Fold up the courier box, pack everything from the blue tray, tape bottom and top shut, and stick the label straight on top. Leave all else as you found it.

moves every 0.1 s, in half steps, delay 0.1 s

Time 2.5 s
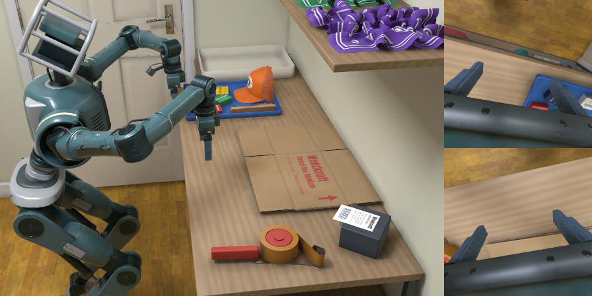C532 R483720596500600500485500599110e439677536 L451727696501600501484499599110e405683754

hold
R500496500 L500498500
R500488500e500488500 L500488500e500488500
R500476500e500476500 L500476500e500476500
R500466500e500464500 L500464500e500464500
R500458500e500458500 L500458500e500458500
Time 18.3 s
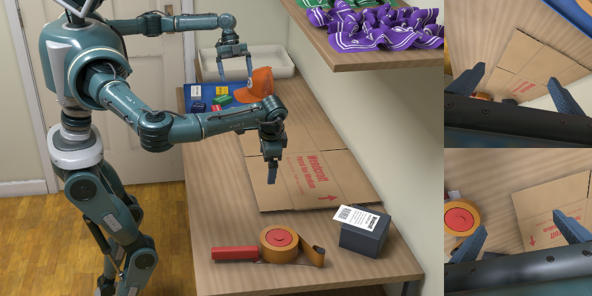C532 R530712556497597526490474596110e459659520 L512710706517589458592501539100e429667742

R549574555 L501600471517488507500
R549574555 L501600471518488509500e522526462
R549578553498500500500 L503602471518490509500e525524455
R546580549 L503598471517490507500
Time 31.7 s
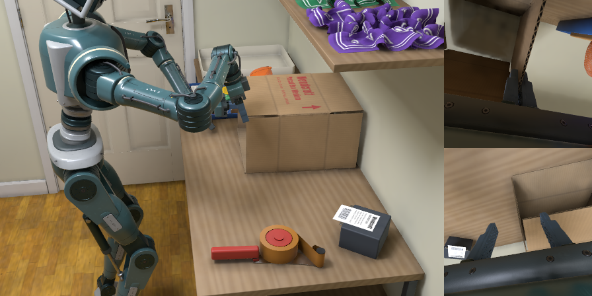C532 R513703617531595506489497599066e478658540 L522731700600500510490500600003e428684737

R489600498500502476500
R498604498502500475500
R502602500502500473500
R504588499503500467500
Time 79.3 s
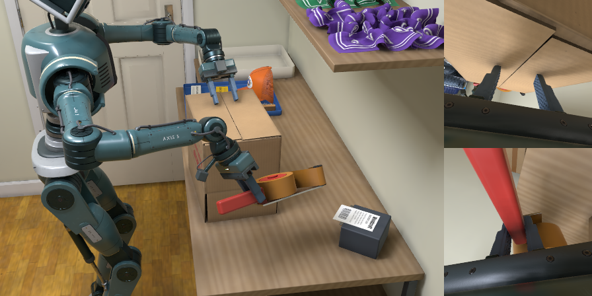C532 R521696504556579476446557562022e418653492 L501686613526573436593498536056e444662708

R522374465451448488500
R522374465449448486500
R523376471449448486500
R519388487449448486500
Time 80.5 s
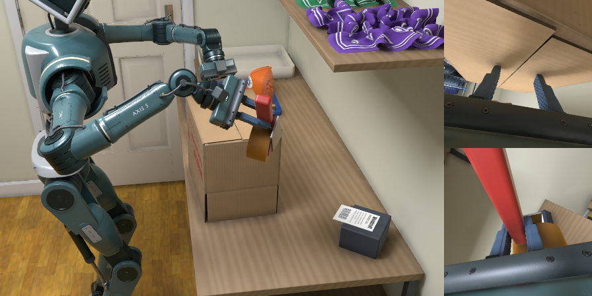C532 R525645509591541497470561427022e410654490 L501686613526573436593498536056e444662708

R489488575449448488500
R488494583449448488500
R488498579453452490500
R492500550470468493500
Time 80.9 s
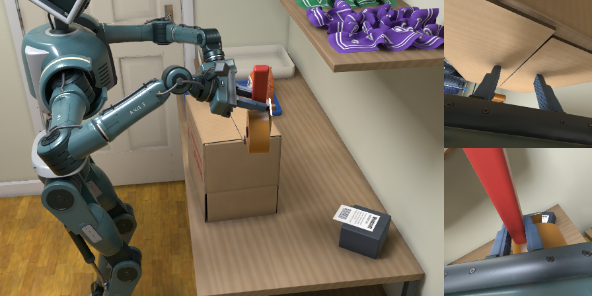C532 R522642525591536518506531405022e408654490 L501686613526573436593498536056e444662708

R499502518
hold
R504502498
hold
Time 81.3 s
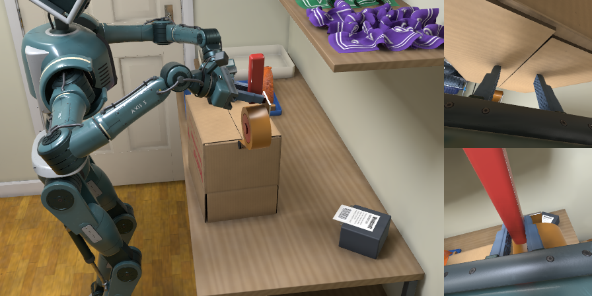C532 R521642531589537526521517404022e409654490 L501686613526573436593498536056e444662708

hold
R506502498
R508502498
hold
hold
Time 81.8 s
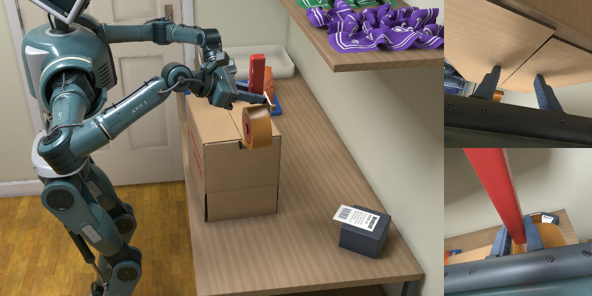C532 R521642531589537526521517404022e409654490 L501686613526573436593498536056e444662708

hold
R498546510
R495586522e474516497 Le502508492
R492596532
R492568538
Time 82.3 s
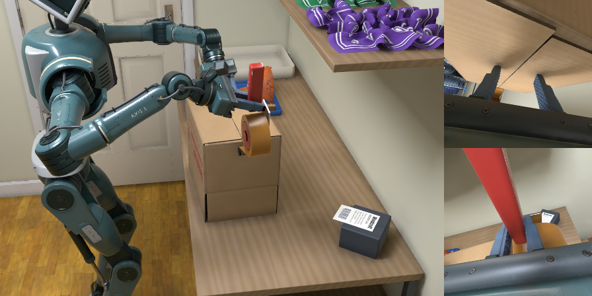C532 R521651533589537526521517404022e406655489 L501686613526573436593498536056e444662708

R494530538
R496490532
R497466526
R497462530
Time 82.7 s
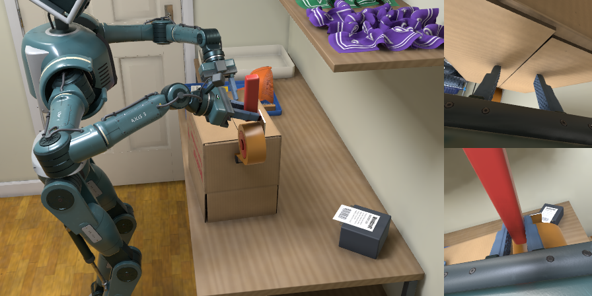C532 R519658540590537524520515403022e406656489 L501686613526573437593498536056e444661708

R498458534
R497456528
R506456494
R512458465
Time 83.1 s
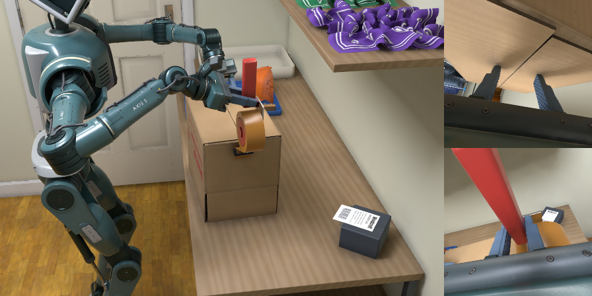C532 R518649545590537523520513403024e411654490 L501686613526573437593498536056e444661708

R507462486502498500500
R495466530492500496500
R491486555486500497500
R493506556484500497500
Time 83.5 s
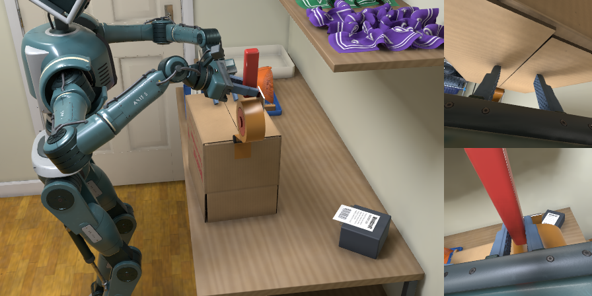C532 R517641546590536524521512403022e414652491 L501686613526573436593498536056e444661708

R489510573476500495500
R484508593466500496500
R486510593468500498500e571466529
R492514576476500499500
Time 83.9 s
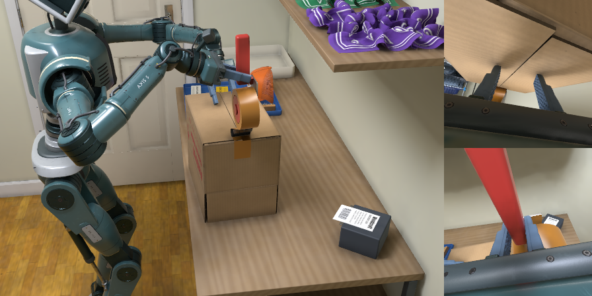C532 R513640562592536517521494402022e426647495 L501686613526573436593498536056e444661708

R493514564480500499500
R495514558482500499500 L502530498502496506500
R500514538488500501500 L496506500490482498500
L486484507478464491500
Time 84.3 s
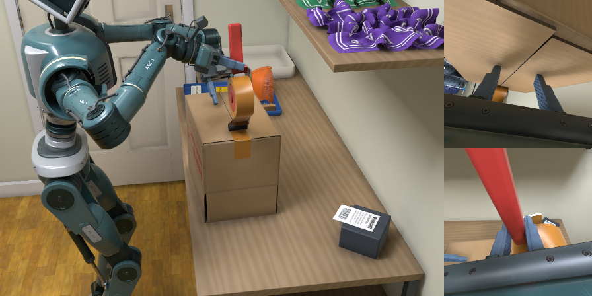C532 R511640575593535512520479404022e436642501 L500686613527572436592498538056e443662710

R504514502 L469480516471454483500
L451486518471454479500e459538560
R502514500 L443502519473458477500e458570540
L443502521473456475500
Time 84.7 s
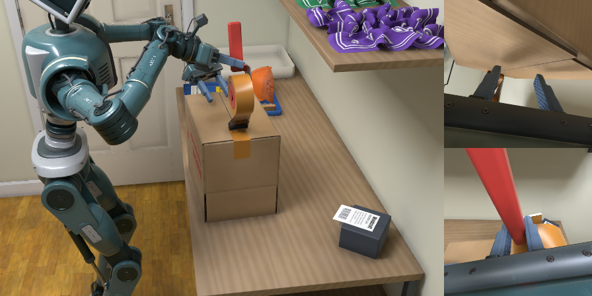C532 R511640576593535511520478404022e437642501 L494683616552556436579497561056e437666719

L447506523475458477500
L451510520477464479500
L465522516483474487500
L478534511
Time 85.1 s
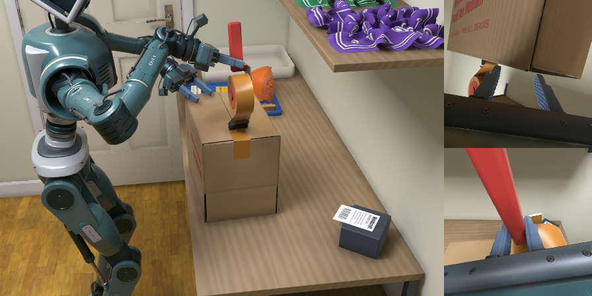C532 R511640576593535512520478404022e437641501 L482685620576535445559499581056e428686721

L490538506500496500500
L498540502
hold
hold
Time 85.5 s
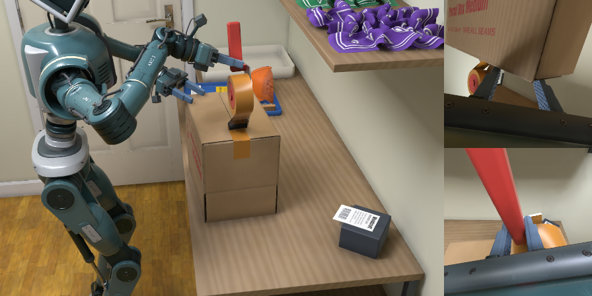C532 R511640576593535512520479404022e436641501 L478686621581526448555499584056e424692721

R500516532496500504500
R491516566492500502500
R488516587490500502500
R490516587490500502500
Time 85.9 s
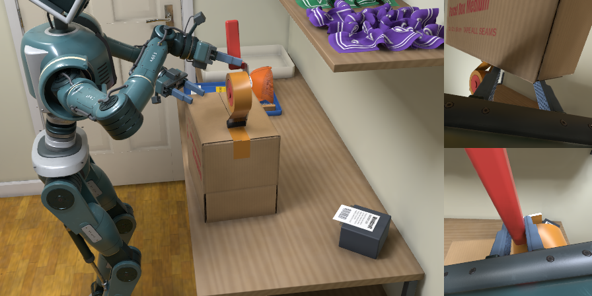C532 R509640582593535510520475405022e442639505 L478686621581525447555499584056e423693721

R490516585490500502500
R488516585492500500500e558464583
R488516587494500500500e550464586
R490514587494500502500
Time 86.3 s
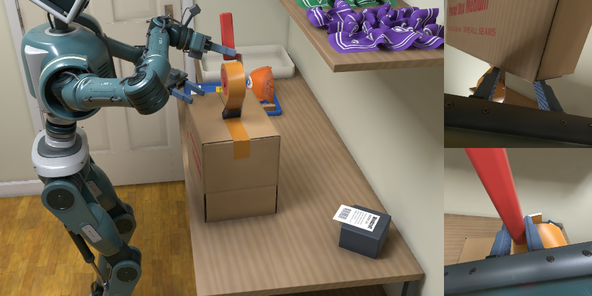C532 R506640600594534507519468407022e455631521 L478686621581525448555499584056e423693721

R490514585496502502500
R490514585496500502500
R488514585494500502500
R490514587496500502500
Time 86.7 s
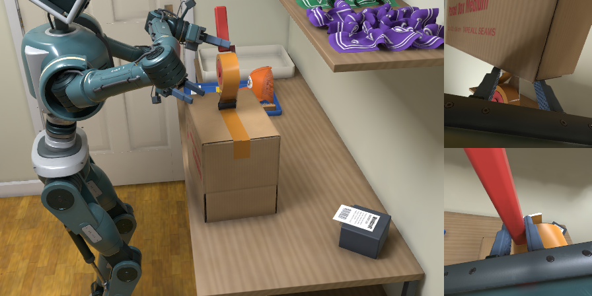C532 R502641617594534505519463409022e464624540 L478686621581525448555499584056e424693721

R490514587494500502500
R490514587494500502500
R488512585494500502500e494470592
R488514587494500502500e482462593
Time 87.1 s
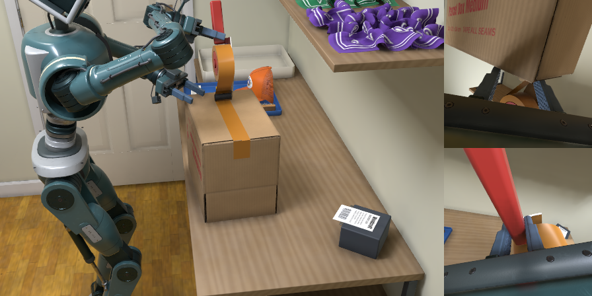C532 R498641635594533503518458411022e467621560 L478686621581525448555499584056e424693721

R486518595484500499500e469458608
R485526605470500497500e462474626
R485532609466500496500e460494632
R485536603466500496500
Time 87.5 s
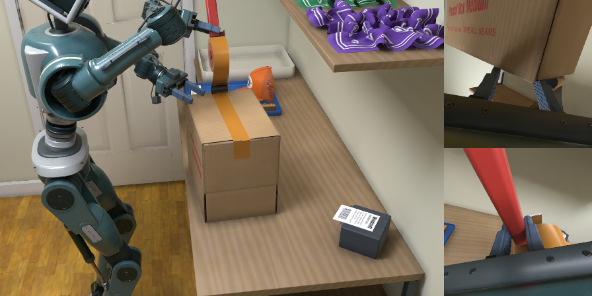C532 R494645657595530498516443420022e459613590 L478686621581525448555499584056e424693721

R490548579464500494500
R492558552460500492500
R498562532460500492500
R501552520464500492500
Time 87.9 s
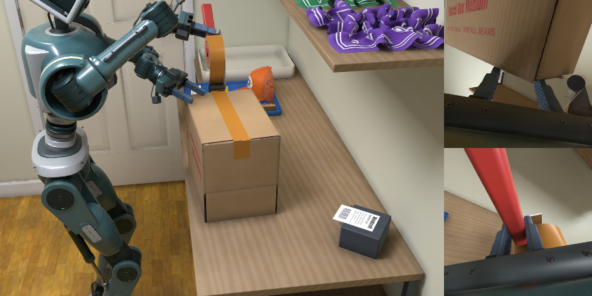C532 R491654671596525491514426434022e454618605 L478686621581525448555499584056e424693721

R506528496476500495500
R509502476
R511492469
hold
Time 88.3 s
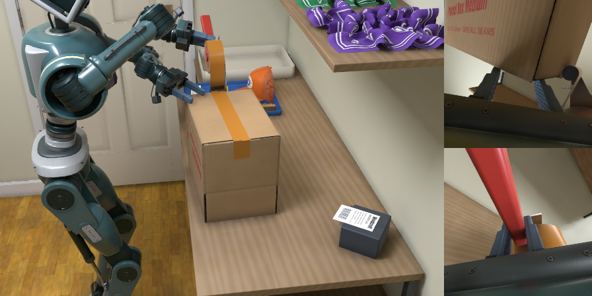C532 R491659673597520489511417445023e453620609 L478686621581525448555499584056e423693721

hold
hold
R509516478
R512528465492502500500
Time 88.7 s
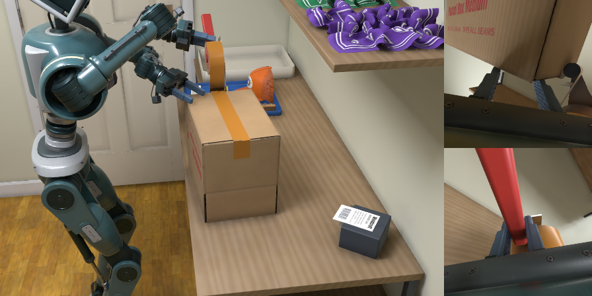C532 R491659672597520489511417445023e453620609 L478686621581525447555499584056e424693721

R516514453502502502500
R518490447514504505500
R517476443522504507500
R515474445522504505500
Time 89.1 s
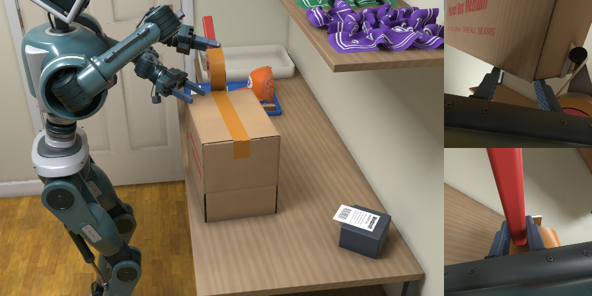C532 R492661665597525493515425435025e459619598 L478686621581525447555499584056e424693721

R515478445522504505500e509470440
R515482445520506505500e499462444
R514488459510506504500e494472464
R509496478
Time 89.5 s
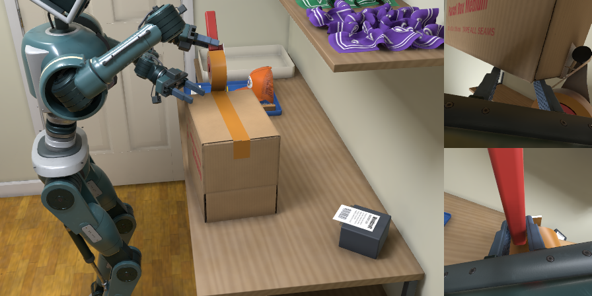C532 R494656657596529499518441421025e460614588 L478686621581525447555499584056e424693721

hold
hold
R502494510492504500500
R499482530494502500500
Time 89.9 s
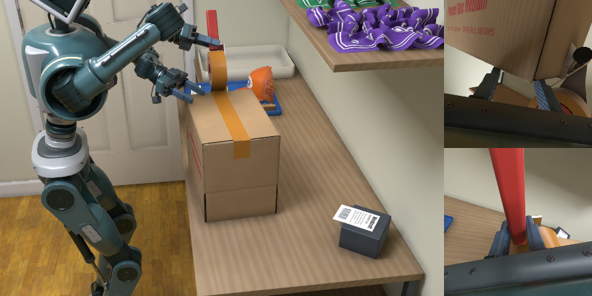C532 R494656656595530499517443419025e460613587 L478686621581525447555499584056e424693721

R497452524506500502500
R502426500518500503500
R509410472526500505500
R512412457528500507500
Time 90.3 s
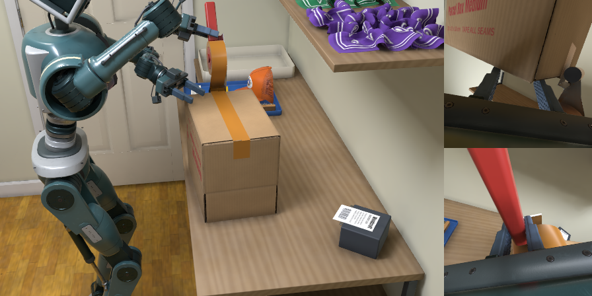C532 R494647659595532500517447417022e458611587 L478686621581525447555499584056e424693721

R515432437530500507500
R520458417528500505500
R523478403528500505500
R525484397528500505500
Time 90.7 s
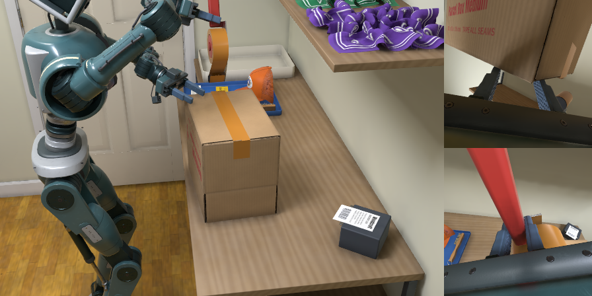C532 R496633647593535507519467407022e459608568 L478686621581525447555499584056e424693721

R525484397528500507500e492526372
R525486395528500507500e482532373 L506538502
R527494385524500505500e472544369 L506532504
R530504372516502503500e460556366 L504524506
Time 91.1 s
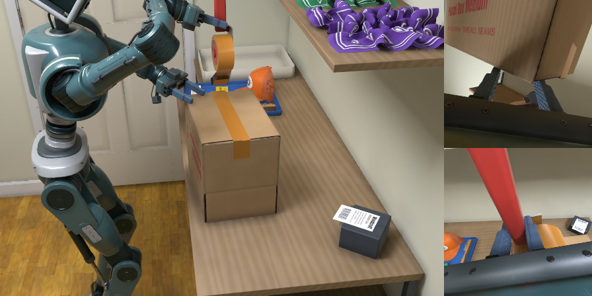C532 R501629622591537517521492403022e457616534 L478686621581525447555499584056e424693721

R532508366514502503500e446566368 L504516506
R530508366514500503500e432574377 L504508506
R528508369514500503500e421574390 L502500508
R526508367514502503500 L502492508502502506500
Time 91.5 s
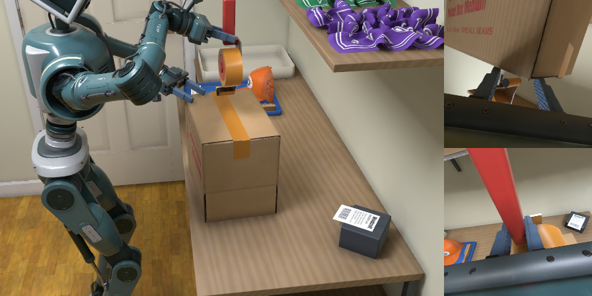C532 R507630598591537520521502402022e448627514 L478686622581529448554499584056e424691722

R526506367514502501500 L502486508
R526506367514502501500 L500484508
R526510369520508503500 L498488508e501484514
R526512371526518505500 L500490510500502500500
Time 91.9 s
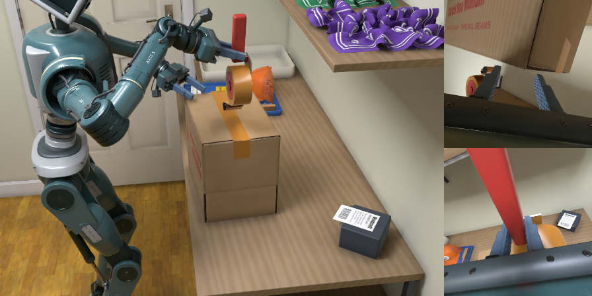C532 R513632567590537523520514403022e425645495 L478683624579531448555500584056e425687724

R526518375536532506500 L501492512500506500500
R524522377544544508500 L499492514500508500500
R524526377551552512500 L499494514500510500500
R522526377553554512500 L499498516500510500500
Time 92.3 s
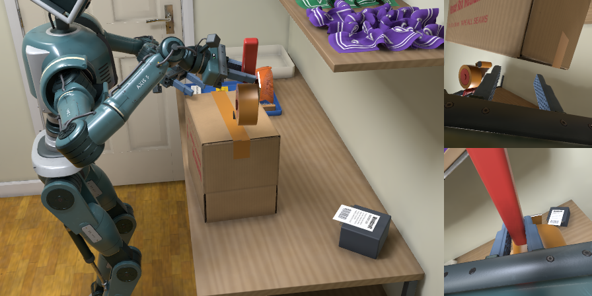C532 R518636543592536514499537407022e417651491 L478681626578531445558500582056e424685727

R522528379551552510500 L499500516500510500500
R520528379551552510500 L497500518500510500500
R519530383551552512500 L499500518502510500500
R517536393553552512500 L499500518502510500500
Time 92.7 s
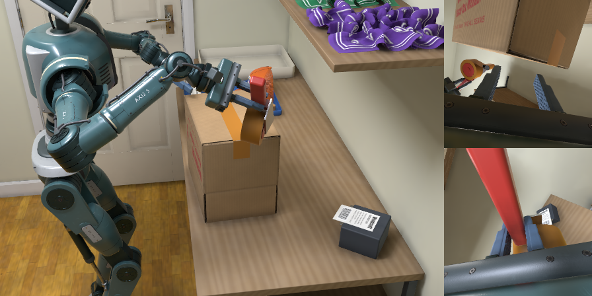C532 R523642518590542493464566434022e413653491 L478681629573532440563500577056e420681733

R510556421553552512500 L499500518500510500500
R502576452551552510500 L497500518500512502500
R493598484551552512500 L497502518500512502500
R488612507553552512500 L497502520500510500500
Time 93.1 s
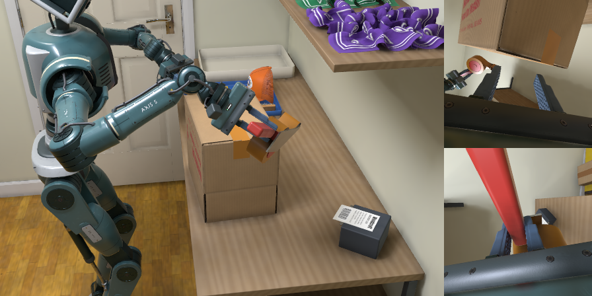C532 R526656499579556477440579486022e415652491 L478680633568533434570500571056e414675740

R485620519553552512500 L499502518500510500500
R483620521553552510500 L499500518502510500500
R483620523555552509500 L497500518502510500500
R485620523555552511500 L497500518500510500500
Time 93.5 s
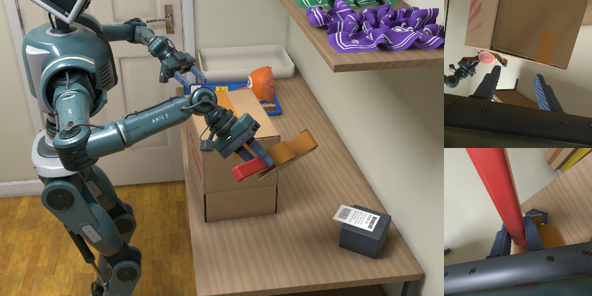C532 R523681502565571473439570538022e417653491 L477681637563533429575500566056e410670744

R485618523555552511500 L497502518500512500500
R485618523553552510500 L497500518500512500500
R485620523553552510500 L497500518502510502500
R487622525550548508500e526500509 L497500518502510502500e494476506
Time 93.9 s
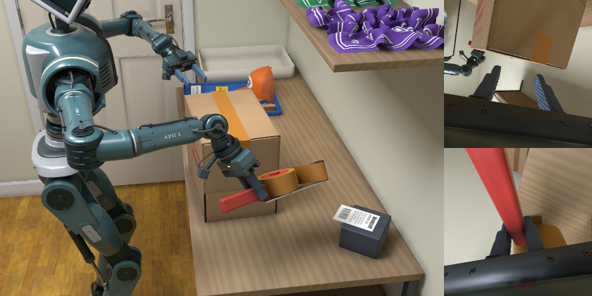C532 R520707507549585480457543579022e422654493 L477681641557533425580500560056e407663747

R491628522548546508500 L497502518500512500500e487452513
R495632524546546506500 L497500520500510500500e488442511
R491630518540540506500 L499500520500510500500
R495608516532530504500 L499500518500510502500e488482507
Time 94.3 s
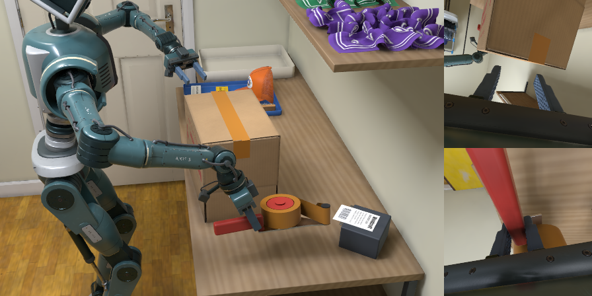C532 R518731511540591493482515597022e428654495 L476681645552534421583500555056e405656749

R496580510518518501500 L499500520500510500500e486502507
R500558506 L497500518500510500500
R500548502 L495500518500510500500
R500542500 L495498518500510500500
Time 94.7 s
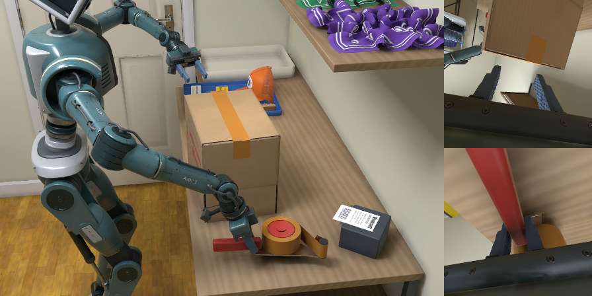C532 R517751513537593500497501600022e436659500 L476681649546534418587500549056e401657750

R498526498 L497500512500508500500
hold
R500496500
R500496500502500498500
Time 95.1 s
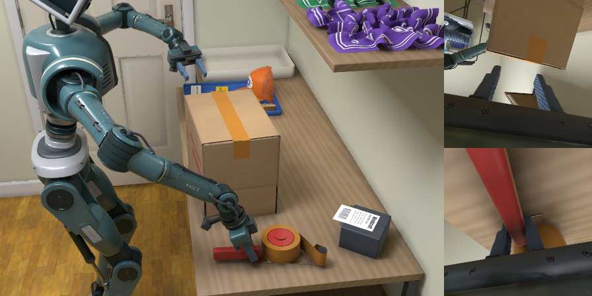C532 R517757513537593500497501600022e437660501 L476681651542534416589500545056e400659751

hold
hold
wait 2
R498496502
R496496502 L498500500
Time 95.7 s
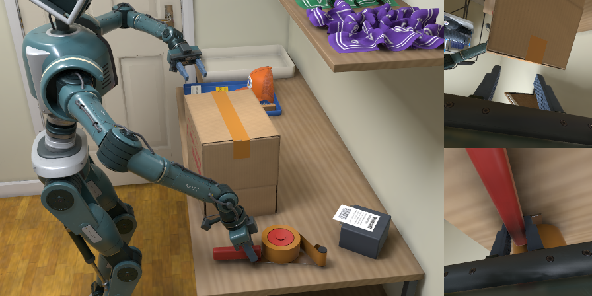C532 R517756513537593501497500600022e437660500 L476681651542534416589500545056e400659751

R496496502502500496500
hold
R500496500
hold
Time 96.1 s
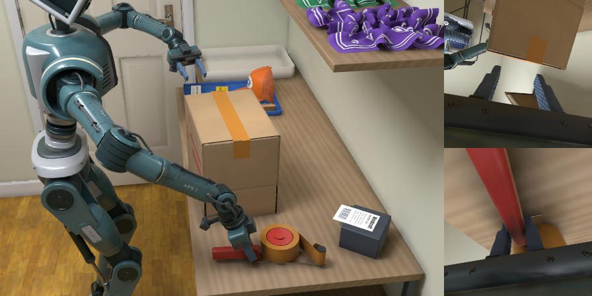C532 R517756513538593501497500600022e436660500 L476681651542534416589500545056e400659751

R502498500500500500538
hold
hold
L500500500
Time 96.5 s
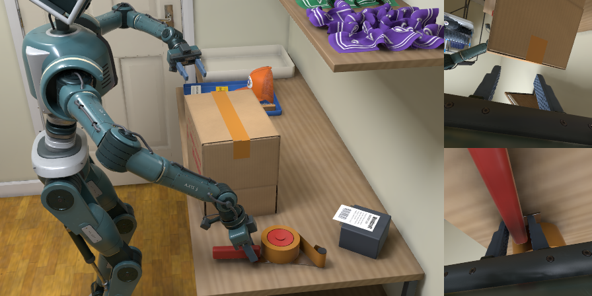C532 R517756514537593501497500600040e437660500 L476681651542534416589500545056e400659751

hold
hold
hold
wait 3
R496490500
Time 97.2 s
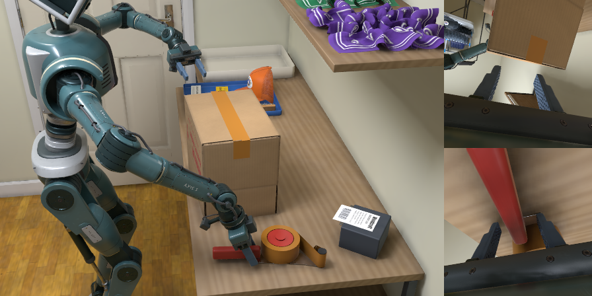C532 R517756513537593501497500600060e437660500 L476681651542534416589500545056e400659751

R482454501
R470414499
R462394500
R464404500
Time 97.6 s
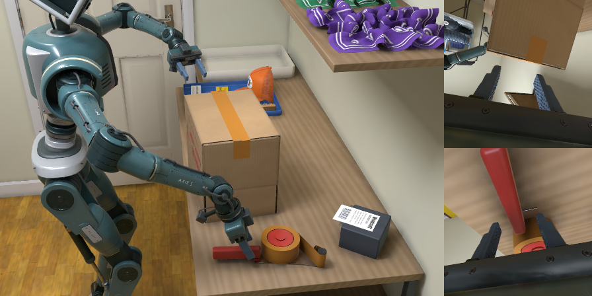C532 R514747513538593501497500600060e430657496 L476681651542534416589500545056e400659751

R478442501
R494480500
hold
hold
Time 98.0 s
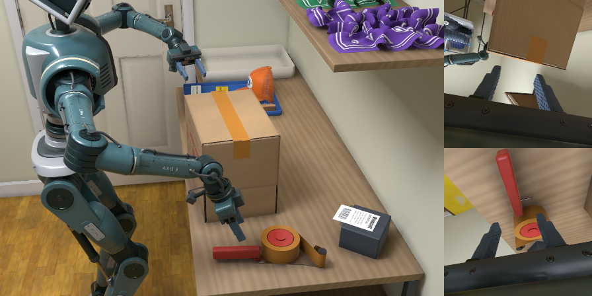C532 R509734513538593501497500600060e420656492 L476681651542534416589500545056e400659751

hold
hold
B501497499
B504490494
B509481487
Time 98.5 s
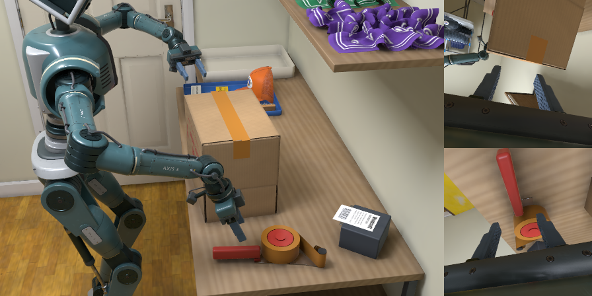C532 R509733512538593501497500600060e421656491 L476680650542534416590500544056e401659749

B512475482
B514473481
B512475484
B509482488
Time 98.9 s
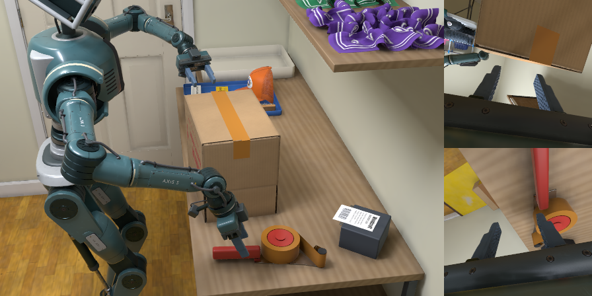C532 R511734495537593499502500600060e421656479 L485681634537534414592500540056e415659738

B504491494
hold
hold
hold
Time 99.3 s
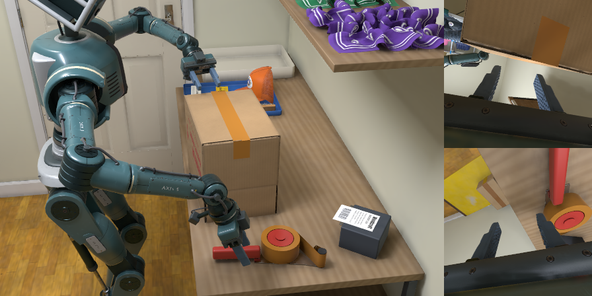C532 R511734492538593499504500600060e421656477 L487681631536534413592500539056e418659736

hold
hold
hold
R502496518510490497510 L495504525500500500514
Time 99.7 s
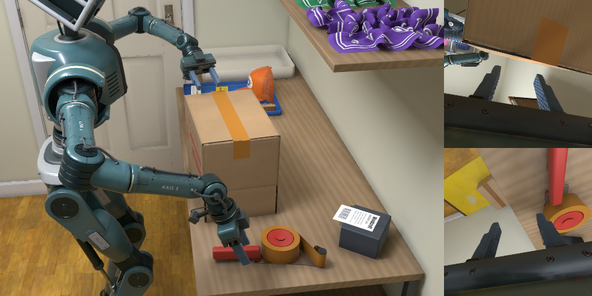C532 R511734492537593499504500600060e421656477 L487681631536534413592500539056e418659736

R506492536521478492500 L490510550
R507488543527474489500 L485512564
R505488546527474491500 L487512562
R505488544527474491500 L492516555
